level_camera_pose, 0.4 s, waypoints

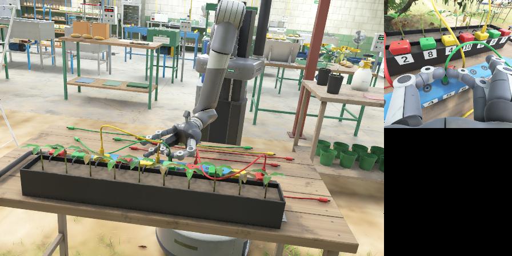R -42 495 1067, -47 33 -82, -87 -1 49, 0, tips 0 -18 159, 30 94 176, 0 5 161, -30 95 175. Base. Camera 572, 3 34 94, 100 -9 0
R490624517453533418413499549000t500500500i500500500m500500500r500500500 B500500500

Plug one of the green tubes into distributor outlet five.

R490625518454534418413500549000t500510494m500485491r500499501
